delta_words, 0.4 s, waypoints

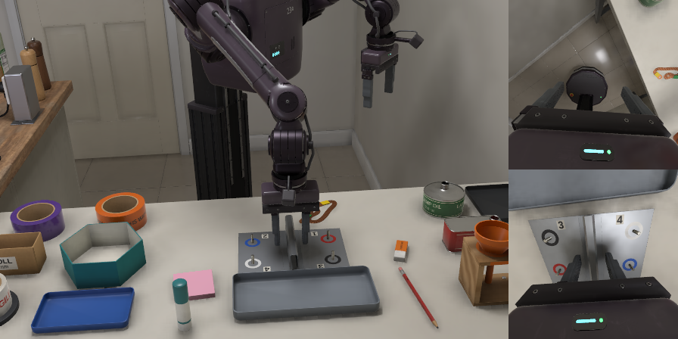R 42 691 1056, 0 100 1, -100 0 -2, 46. L 284 536 1446, 0 100 0, -58 0 -82, 110. Camera 723, -2 45 89, 100 5 0

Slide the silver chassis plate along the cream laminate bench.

R down 8 tipnear 1 L right 0 tipaway 0
